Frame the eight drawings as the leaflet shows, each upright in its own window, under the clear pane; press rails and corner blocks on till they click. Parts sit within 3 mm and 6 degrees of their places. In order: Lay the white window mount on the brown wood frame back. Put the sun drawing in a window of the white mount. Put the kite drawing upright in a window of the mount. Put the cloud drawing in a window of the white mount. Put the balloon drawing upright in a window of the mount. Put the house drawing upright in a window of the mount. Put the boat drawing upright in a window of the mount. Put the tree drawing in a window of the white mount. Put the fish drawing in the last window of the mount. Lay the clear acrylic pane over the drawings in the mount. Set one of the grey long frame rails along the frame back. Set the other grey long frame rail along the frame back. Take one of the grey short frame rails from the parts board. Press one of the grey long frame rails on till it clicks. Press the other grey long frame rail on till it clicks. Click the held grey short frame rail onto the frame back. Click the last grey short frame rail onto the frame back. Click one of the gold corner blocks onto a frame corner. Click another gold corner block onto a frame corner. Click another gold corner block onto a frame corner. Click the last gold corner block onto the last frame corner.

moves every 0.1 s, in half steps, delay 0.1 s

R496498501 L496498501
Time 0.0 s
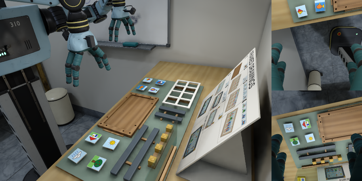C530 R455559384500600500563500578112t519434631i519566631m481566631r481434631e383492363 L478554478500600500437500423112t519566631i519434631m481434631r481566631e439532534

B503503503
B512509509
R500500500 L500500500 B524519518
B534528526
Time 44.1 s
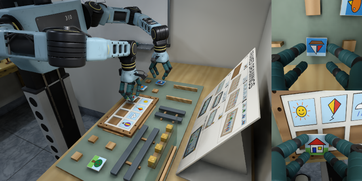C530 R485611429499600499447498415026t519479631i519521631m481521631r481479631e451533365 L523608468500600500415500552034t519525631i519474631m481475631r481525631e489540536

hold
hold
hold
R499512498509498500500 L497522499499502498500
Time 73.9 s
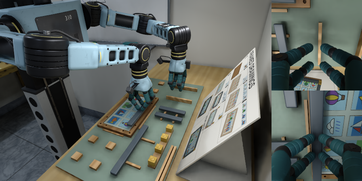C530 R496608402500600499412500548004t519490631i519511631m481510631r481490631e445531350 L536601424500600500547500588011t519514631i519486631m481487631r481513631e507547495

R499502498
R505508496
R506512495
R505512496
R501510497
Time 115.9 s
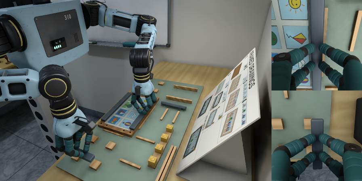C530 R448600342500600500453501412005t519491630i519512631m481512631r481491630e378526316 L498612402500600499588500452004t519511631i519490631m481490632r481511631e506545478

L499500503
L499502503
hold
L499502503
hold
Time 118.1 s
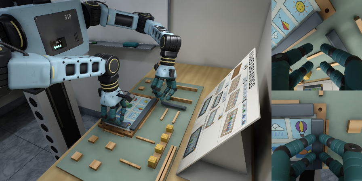C530 R470608384500600500453500412005t519491630i519512631m481512631r481491630e424529328 L520606414480593469585532542011t519514631i519486631m481486631r481514631e506546502

L569516541493418552500
L558520535495438542500
L536516521497462528500
hold
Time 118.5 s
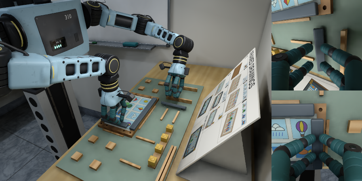C530 R471608384500600500453500412005t519491630i519512631m481512631r481491630e424529327 L531608420472584454547554570011t519514631i519486631m481486631r481514631e503549508

L503502503500492504500
hold
R498500501
hold
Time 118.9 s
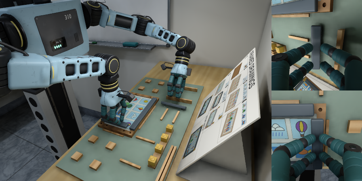C530 R470608384500600500453500412005t519491630i519512631m481512631r481491630e424529327 L533609421471583452541556572011t519514631i519486631m481486631r481514631e503550508

R498502496
R496508491498500501500
R495512489
R494512492
R496510495
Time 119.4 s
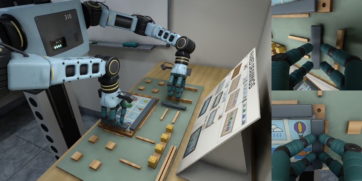C530 R470609383500600500453500412005t519491630i519512631m481512631r481491630e424529327 L533609421471583452541556572011t519514631i519486631m481486631r481514631e503550508

R497510499
R497512499
R498514501
R498512501
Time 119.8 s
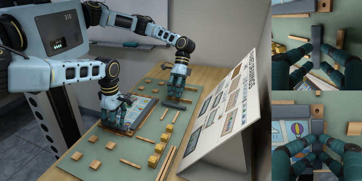C530 R470611382500600499453499412005t519491630i519512631m481512631r481491630e423530327 L533609421471583452541556572011t519514631i519486631m481486631r481514631e503550508

R498508501
hold
hold
R498514501 L492518488
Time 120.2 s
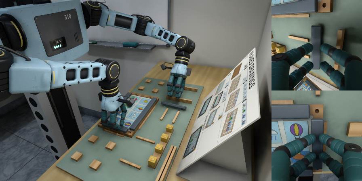C530 R470612382500600499453499412005t519491630i519512631m481512631r481491630e424531328 L533609421471583452541556572011t519514631i519486631m481486631r481514631e503550508

R498522501 L488534479
R498526501 L485540476
R498528501 L489532481
R500530500
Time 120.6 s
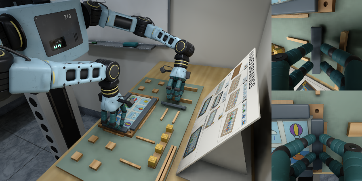C530 R470613382500600499453499412005t519491630i519511631m481512631r481491630e424531328 L531613419471583453541556572011t519514631i519486631m481486631r481514631e503552505

R499528498
R502500499500500500500 L502500499
hold
hold
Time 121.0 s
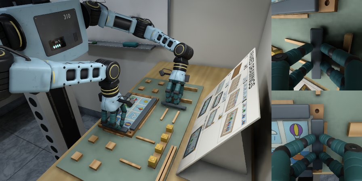C530 R470613382500600499453499412005t519491630i519512631m481512631r481491630e424531328 L530615417471583452541556572011t519513631i519486631m481486631r481513631e503553504

hold
R500502500
hold
R500500500
R500498500
Lt500501501
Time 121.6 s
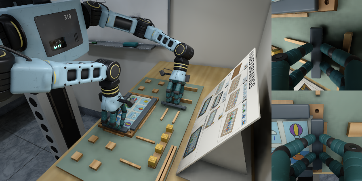C530 R470612382499600499453499412005t519491630i519511631m481511631r481491630e424531328 L531615417471583452541555572011t519513631i519486631m481486631r481513631e503553504

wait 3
L499496503
L500492504t500501500
L498498501
L497504497t500500499
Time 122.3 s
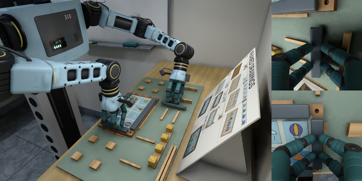C530 R470612382499600499453499412005t519490630i519511631m481511631r481491630e424531328 L531615418471583452541555572012t519514632i519486631m481486631r481513631e503553505

L496508495
hold
L497502499
hold
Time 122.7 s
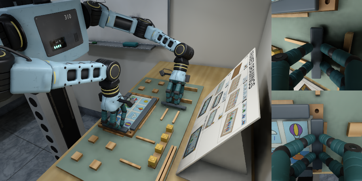C530 R470612382499600499453499412005t519490630i519511631m481511631r481491631e424531328 L531615417471583452541555572011t519513631i519486631m481486631r481513631e503553504

Lt500500501
hold
Rt500509496i500485493m500484493r500514493 Lt500496500i500505500m500505500r500495500
R500496500t500504499i500492497m500491497r500507497 Lt500495500
R500494500t500498500i500499499m500499499r500499499 Lt500495500i500505500m500506500
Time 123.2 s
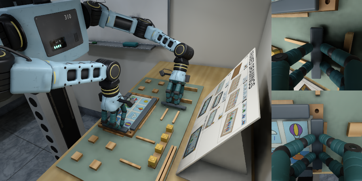C530 R470612382499600499453499412005t519490630i519511631m481511631r481491630e424531328 L531615417471583453541555572009t519512631i519487631m481487631r481513631e503553504

Rt500496501i500502500m500502500r500496501 Lt500495500i500501500m500501500r500495500
R500488500t500495501i500503500m500503500r500495501 Lt500499500i500500499r500495500
R498482501t500497500r500496501 Lt500498499i500503499m500503499r500499500
R506472489t500499500i500501500m500501500r500498500 Lt500495497i500510496m500510496r500494497
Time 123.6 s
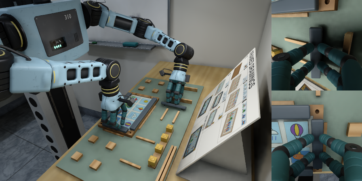C530 R470612382500600499453499412009t519487631i519512631m481512631r481488631e424531328 L531615417471583452541556572004t519508632i519488632m481488632r481508631e503553505

R519466469 Lt500491496i500516494m500516494r500488494
R539466440 L497486499t500488495i500520491m500520491r500484492
R557468414 L497458499
R571474395502500499500 L489436505502500499500
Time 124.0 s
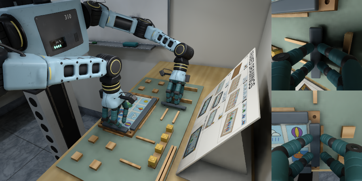C530 R473607378500600499453499412011t519486631i519514631m481514631r481486631e422528327 L531615417471583452541556572004t519508631i519488632m481488632r481509631e503553505

R576478388 L472428515507500497500
R579482384 L445436528517500490500t500488494
R578488383 L416446543532500483500
R571496392 L395460555542498476500e498454543
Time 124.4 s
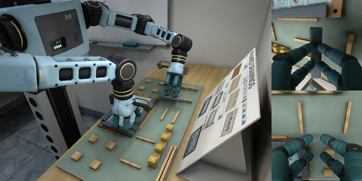C530 R485603361499600500453500412011t519486631i519514631m481514631r481486631e421528325 L527605419473585455542552574004t519509632i519488632m481489632r481509631e503549509

R559508409 L384472560549498473500
R541512435 L380490564553498471500
R523510463 L380508564553498471500
L395526555546498475500
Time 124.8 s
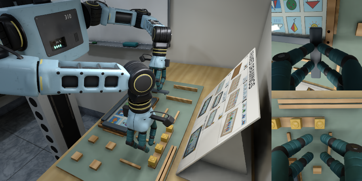C530 R496604345499600501453500412011t519486631i519514631m481514631r481486631e424529328 L511600428487597477547526585004t519509631i519488632m481488632r481509631e502542516

L422542540533498480500
R498500501499500498500 L450542525
R498500501 L474530514509500496500
hold
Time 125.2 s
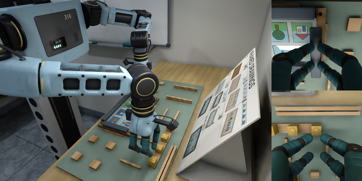C530 R497604343500600500453500412011t519486631i519514631m481514631r481486631e425530328 L497606436499600498547502588004t519509631i519488632m481489632r481509631e503544514

hold
hold
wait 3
L497500499
hold
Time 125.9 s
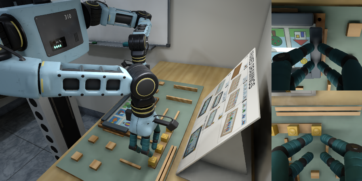C530 R497604343500600500453500412011t519486631i519514631m481514631r481486631e424530328 L496608437500600499547501588004t519509631i519488632m481489632r481509631e503544513

hold
hold
L503506505502500499500
L505514511
L505516511
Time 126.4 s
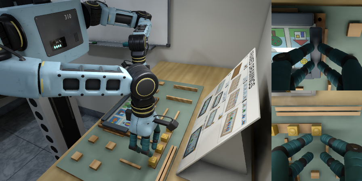C530 R497604343500600500453500412011t519486631i519514631m481514631r481486631e424530328 L496608437500600500547500588004t519509631i519488632m481489632r481509631e503545513

L503512507
L502510504
L498510501
L498512501
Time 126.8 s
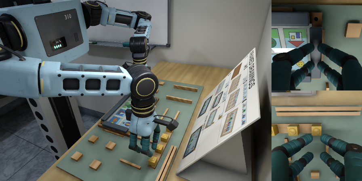C530 R497604343500600500453500412011t519486631i519514631m481514631r481486631e424530328 L497611438500600500547500588004t519509631i519488632m481489632r481509631e502545514

L498512501
L498510501
hold
hold
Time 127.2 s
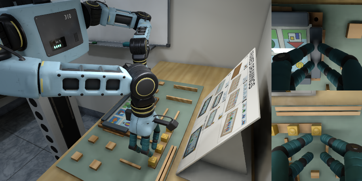C530 R497604343500600500453500412011t519486631i519514631m481514631r481486631e424530328 L497612438500600500547500588004t519509631i519488632m481489632r481509631e502546514

hold
R500522500 L498514501
R500542500 L498520501
R498548501 L498524501
R500536500 L498526501
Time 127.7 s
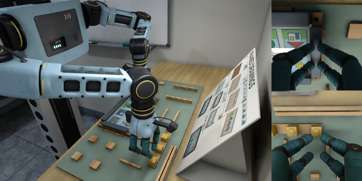C530 R497607343500600500453500412011t519486631i519514631m481514631r481486631e425531328 L497612438500600500547500588004t519509631i519488632m481489632r481509631e502546514

R501522502
L499524503
L501514502
L499504503
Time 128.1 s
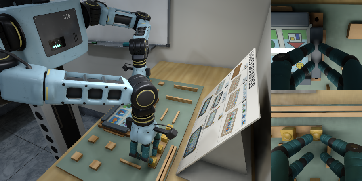C530 R497612344500600500453500412011t519486631i519514631m481514631r481486631e426533329 L496612438500600500547500588004t519510631i519489631m481489631r481510631e502546514

L499502503
hold
Ri500501500 L499502503
hold
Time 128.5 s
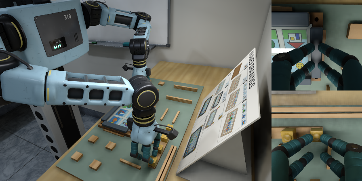C530 R497612344500600500453500412011t519486631i519514631m481514631r481486631e426533329 L496612438500600500547500588004t519509631i519489632m481489632r481510631e502546514

hold
Rt500505500i500496500m500495500r500505500 Lt500488495i500517492m500517492r500484492
L499500503t500495497i500509496m500509496r500492496
Rt500505500i500496500m500495500 L499498503t500502499i500501499m500500499r500501499
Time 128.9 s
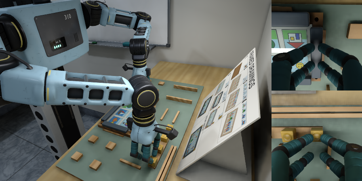C530 R497612344500600500453500412009t519488631i519513631m481512631r481488631e426533329 L496612438500600500547500588004t519509631i519489632m481489632r481510631e502546514

Rt500505500i500495500m500495500r500505500 L499496503t500504500i500497500m500497500r500504500
Rt500503500i500500501m500495500r500505500 L501486502t500505501m500497500r500505500
Rt500500499r500505500 L501478497500498500500t500503501i500497500r500504501
Rt500504498i500494497m500496498r500504498 L505472478500480500500t500501500i500499500r500501500
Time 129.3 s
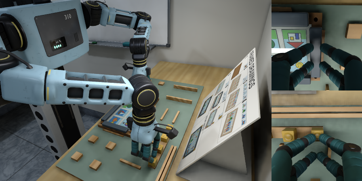C530 R498611344501600500453500412004t519491632i519512632m481507631r481493631e425533329 L497611439500600500547500588010t519513631i519487631m481487631r481513631e502546514

Rt500508496i500488495m500491495r500509495 L510470456500456500500e517496455
Rt500511495i500484492m500486492r500513492 L518472434500426500500
R497500499 L524476423500402500500
R497488499 L522482419500386500500
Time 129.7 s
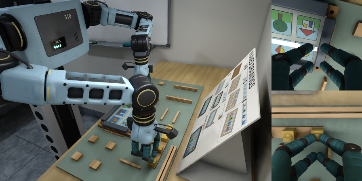C530 R498612344500600500453500412004t519491631i519511631m481505630r481494630e426533329 L499607431500600500523500597011t519514631i519486631m481486631r481514631e504545509

R493474503r500512494 L522486419500380500500
R475464522e483474488 L521488422499378498500
R450460549 L521490422499376498500
R420466579 L520492425499376498500
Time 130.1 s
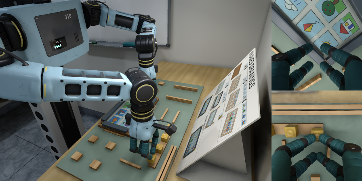C530 R496608345501600500453500412004t519491631i519511631m481505630r481494630e424531328 L503604418499600501458499591011t519514631i519486631m481486631r481513631e506548496

R399472601 L520492425499376498500
R386478616 L521494426499378498500
R380480621e468486484 L523494426499378498500e492510425
R377484625e480488490 L523496426498378496500e489506424
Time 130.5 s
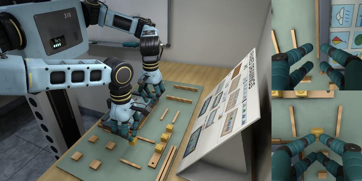C530 R481603361501600499453500412004t519491631i519511631m481505630r481494630e417527324 L507603406499600501410499543011t519514631i519486631m481486631r481513631e505550484

R375488626e494492496 L523494426498376496500e486504423
R375492626 L523494426498376496500e479502421
R378498622 L523496426499376498500e474500420
R395504606 L522500424499376498500e470496415
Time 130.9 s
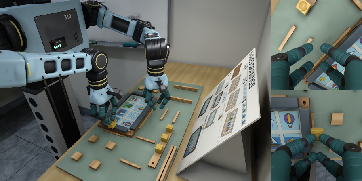C530 R461602380501600499453500412004t519491631i519511631m481505630r481494630e415526322 L511603394499600500403499476011t519514631i519486631m481486631r481513631e503551471

R416510585 L522504424499380498500e464492413
R445510554 L521508431498396496500
L517510441498418496500
L511508462498448496500
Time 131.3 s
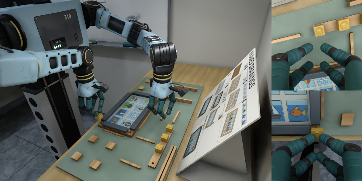C530 R448603393501600499453500412004t519491631i519511631m481505630r481494630e420527325 L514603382499600501437500423011t519514631i519486631m481486631r481513631e498550457

hold
R497500503
L501500502
hold
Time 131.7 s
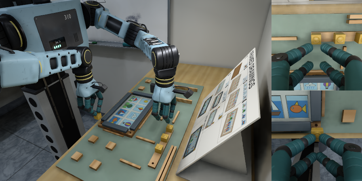C530 R447603393500600500453500412004t519491631i519511631m481505630r481494630e420528325 L516604378500600500450500413011t519514631i519486631m481486631r481513631e494549452

hold
L499500503
hold
R500500504
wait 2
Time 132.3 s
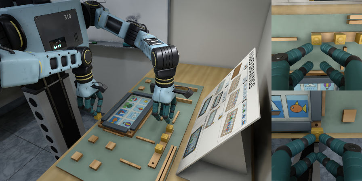C530 R447603394500600500453500412004t519491631i519511631m481505630r481494630e420528325 L516604378500600500450500413011t519514631i519486631m481486631r481513631e494549452

L500498504
hold
hold
hold
R504510498
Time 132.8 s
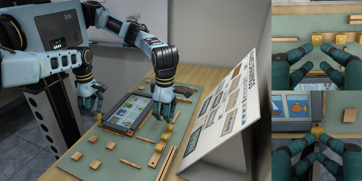C530 R447603394500600500453500412004t519491631i519511631m481505630r481494630e421528326 L516604378500600500450500413011t519514631i519486631m481486631r481513631e495549452

R508522494499500498500
R508528494
R505526497
R503518501
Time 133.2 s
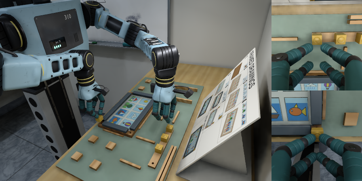C530 R449607393501600500453500412004t519491631i519511631m481505630r481494630e421529326 L516604378500600500450500413011t519514631i519486631m481486631r481513631e495549452

R503512503
R502514504
R502516504
R499514503
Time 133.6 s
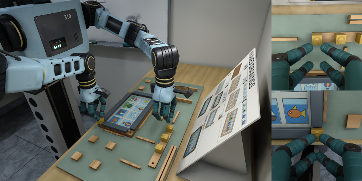C530 R449609393501600500453500412004t519491631i519511631m481505630r481494630e421531326 L516604378500600500450500413011t519514631i519486631m481486631r481513631e495549452

hold
hold
hold
R498512501 L498522501500498500500r500501500
R498520501 L498542501500496500500
